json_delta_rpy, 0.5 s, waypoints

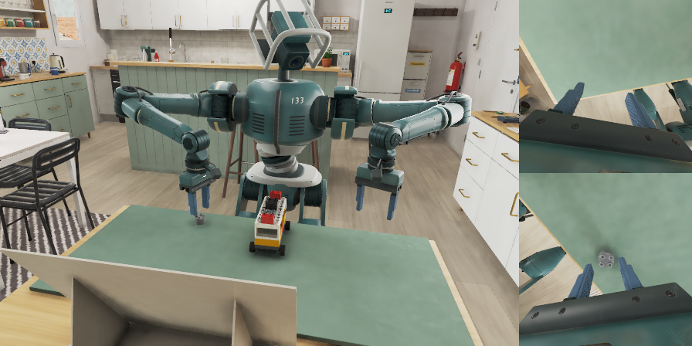R 368 -193 63, 1 0 -100, 95 -33 0, 45. L 359 310 108, -1 1 -100, -44 -90 0, 75. Base. Camera 1256 174 546, -91 -19 -36, -21 98 1

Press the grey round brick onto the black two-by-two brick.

{"right": {"position": {"x": 1.2, "y": -0.5, "z": -30.1}, "rotation": {"roll": 0.3, "pitch": 0.4, "yaw": 0.0}}}
